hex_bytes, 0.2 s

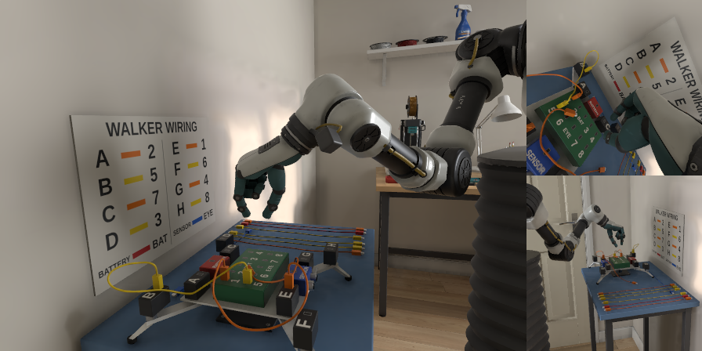R -17 150 530, -10 95 29, -99 -11 -1, 10, tips 15 29 125, 15 65 125, 6 44 74, -10 40 66, -22 39 60. Base. Camera 324, -1 16 99, 100 4 0

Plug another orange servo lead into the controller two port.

8AD8207D27E869A71CE59800800800800800800800800800800800800800800800800800800
